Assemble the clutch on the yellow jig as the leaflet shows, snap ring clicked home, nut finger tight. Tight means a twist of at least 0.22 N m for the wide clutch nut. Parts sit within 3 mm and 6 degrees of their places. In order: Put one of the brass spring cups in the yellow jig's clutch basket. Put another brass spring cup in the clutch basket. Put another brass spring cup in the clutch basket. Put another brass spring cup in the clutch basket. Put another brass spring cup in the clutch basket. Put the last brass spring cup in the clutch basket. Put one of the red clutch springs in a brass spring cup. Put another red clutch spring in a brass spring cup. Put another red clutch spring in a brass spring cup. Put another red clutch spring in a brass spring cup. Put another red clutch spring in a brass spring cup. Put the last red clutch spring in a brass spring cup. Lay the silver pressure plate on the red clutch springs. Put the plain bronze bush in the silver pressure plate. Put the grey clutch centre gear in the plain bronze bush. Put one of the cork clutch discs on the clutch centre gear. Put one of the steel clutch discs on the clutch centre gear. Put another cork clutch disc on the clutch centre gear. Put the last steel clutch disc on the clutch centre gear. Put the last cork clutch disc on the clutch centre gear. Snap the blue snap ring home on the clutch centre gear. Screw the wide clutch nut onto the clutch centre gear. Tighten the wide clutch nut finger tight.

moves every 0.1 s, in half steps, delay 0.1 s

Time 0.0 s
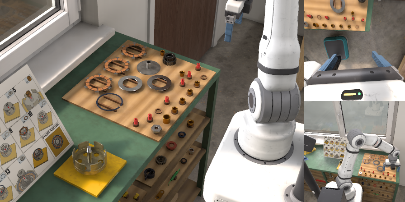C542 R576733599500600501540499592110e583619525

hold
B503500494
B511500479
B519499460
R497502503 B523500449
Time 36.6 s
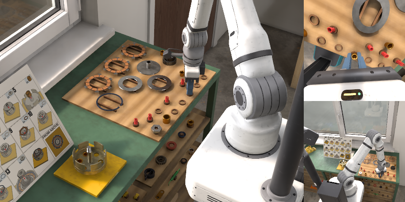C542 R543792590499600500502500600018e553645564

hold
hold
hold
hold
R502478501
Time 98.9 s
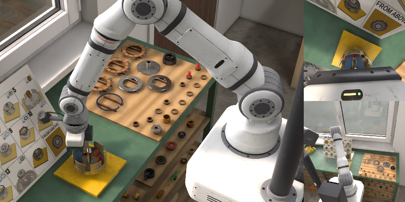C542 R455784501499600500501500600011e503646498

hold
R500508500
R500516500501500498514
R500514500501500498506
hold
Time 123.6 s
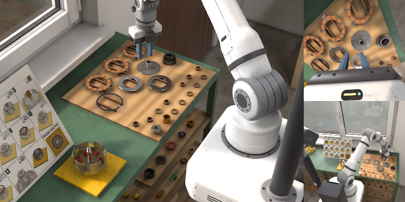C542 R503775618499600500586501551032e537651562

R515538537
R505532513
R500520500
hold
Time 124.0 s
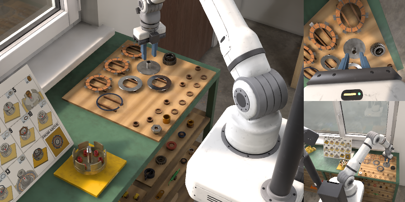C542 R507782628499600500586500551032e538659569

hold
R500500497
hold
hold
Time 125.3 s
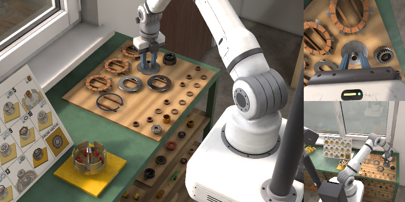C542 R506792628499600501586500551032e536665572

hold
hold
hold
hold
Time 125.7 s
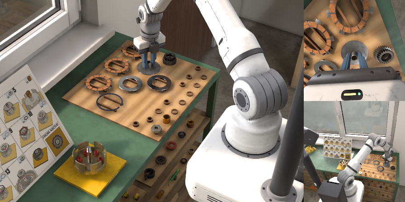C542 R506792628499600500586501551020e536665572

hold
hold
R500500500500500500500
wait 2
R500476500
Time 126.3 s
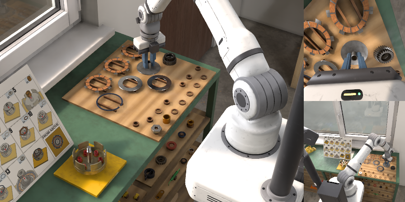C542 R506792628499600500586501551019e536665572

R497454493
R488442468
R479444436
R470456413
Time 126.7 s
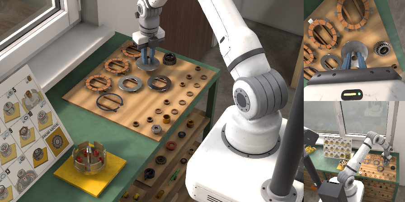C542 R505783623499600500586501551019e537659569

R467472401
R466480396
R466480396
R466480396
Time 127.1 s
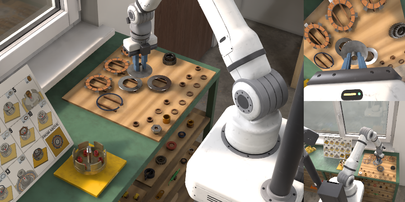C542 R498778605499600501586501551019e533648557

R466482396
R466482396
R466480396
R464480397
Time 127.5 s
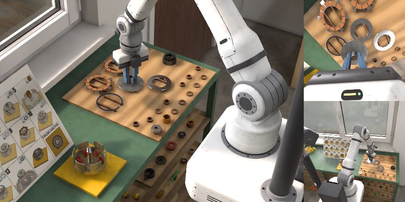C542 R490774580499600501586501551019e529640544

R464480397
R466482396498500499500
R466480396
R464480397500500500500
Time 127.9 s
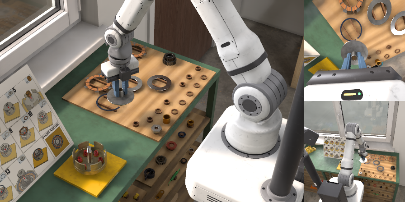C542 R483770557499600500586500551019e526635531

R463480396
R463482396
R466482396
R466482396
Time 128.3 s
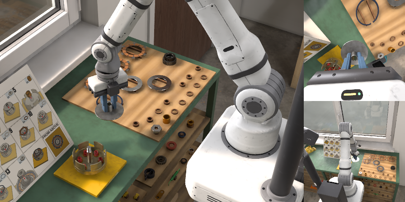C542 R475766535499600501586500551019e524632517

R463480396
R463480396
R463484399
R469500412
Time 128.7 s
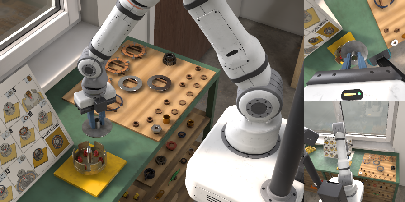C542 R467763513499600500586500551019e522630505

R475516431
R487528462
R495528487
R500518500
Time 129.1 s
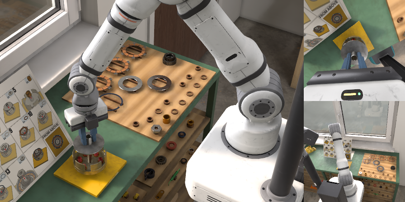C542 R463766501499600500586501551019e518632498

hold
hold
hold
R500512500
R500526500
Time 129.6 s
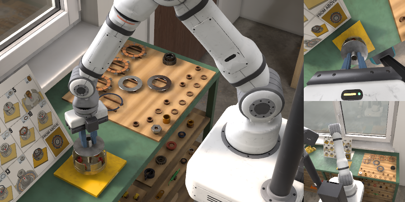C542 R463768501499600500586501551019e516634498

R499526502
R499516502
R500512500
R501510498
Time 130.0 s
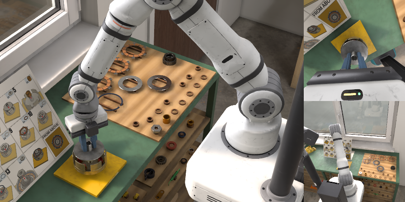C542 R463773501499600500586501551019e513636498

hold
hold
hold
hold
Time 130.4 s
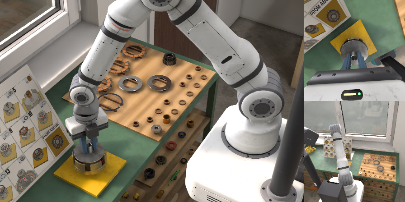C542 R463774501499600500586501551019e512637498

R500516500
R500530500
R500534500
R500526500500500500515
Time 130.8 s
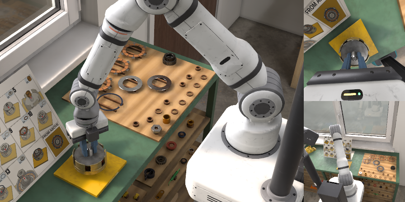C542 R463779501499600500586501551019e510639498

R502514501500500500509
hold
hold
hold
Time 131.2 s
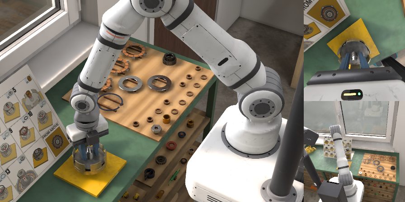C542 R463781501499600500586501551028e507642498

hold
R500478500
R502454501
R510432510
R522428520500500500509
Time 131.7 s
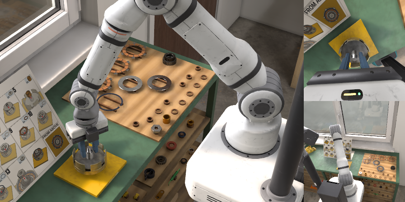C542 R463777501499600500586501551028e511639498

R546458542
R571494562
R581512573
R581514573
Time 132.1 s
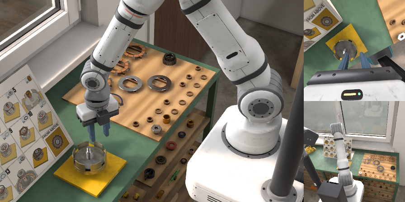C542 R470768507499600500586501551034e521631503

R582514572
R579514572
R581514573
R581514573
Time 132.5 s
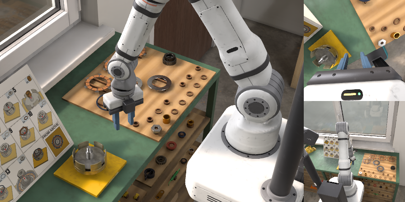C542 R490771525499600500586501551037e527628512

R582514572
R581514573
R581514573
R577516571
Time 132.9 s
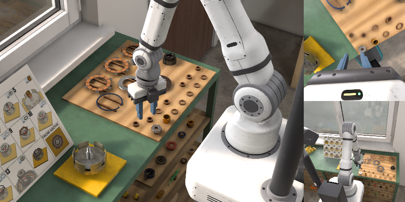C542 R507774541499600500586501551037e533628524

R565528557
R548538543
R526540526
R510534510
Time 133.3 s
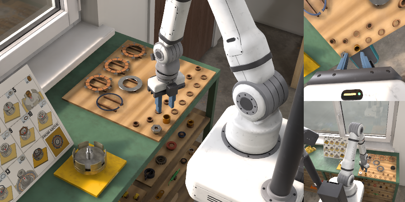C542 R520779552499600500586501551037e537631537

R502520501500500500500
hold
R500500500
hold
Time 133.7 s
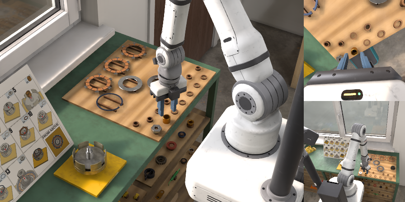C542 R522785554499600500586501551037e535635541

hold
hold
R500518500
R500534500
R499538502
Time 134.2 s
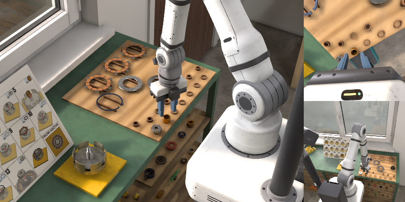C542 R522785554499600500586501551037e534636542

R499528502
R500516500
hold
hold
